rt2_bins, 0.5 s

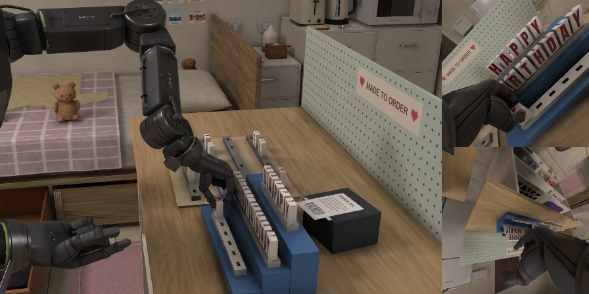R 450 -297 226, 94 22 26, 2 71 -71, 29, tips 12 11 104, 12 68 105, 5 37 62, -9 34 56, -18 33 50. L 544 111 69, 7 2 -100, -97 -25 -8, 7, tips 12 -28 104, 19 -48 105, 5 -47 105, -9 -36 47, -19 -35 43. Base. Camera 650 -930 627, -9 92 -38, 99 10 1

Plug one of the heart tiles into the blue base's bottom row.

0 129 128 127 128 128 128 163 128 128 128 128 128 128 128 128 128 128 128 128 128 128 128 129 128 136 128 129 128 255 128 128 128 128 128 128 128 128 128 128 128 128 128 128 128 128 128 128
